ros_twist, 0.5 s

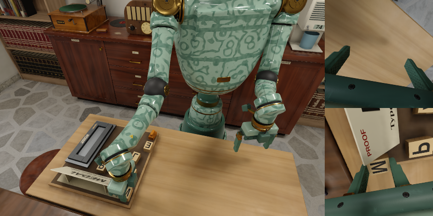R 508 -438 49, 1 -1 -100, -94 35 -1, 41. L 409 45 101, 0 0 -100, 0 100 0, 110. Camera 853 -335 725, -75 7 -66, 11 99 -2

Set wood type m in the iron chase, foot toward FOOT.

right_twist: {linear: {x: -0.025, y: -0.019, z: 0.153}, angular: {x: 0.00, y: 0.01, z: -0.18}}
right_gripper: {position: 0.031}
left_twist: {linear: {x: 0.000, y: 0.000, z: 0.000}, angular: {x: 0.00, y: 0.00, z: 0.00}}
left_gripper: {position: 0.110}
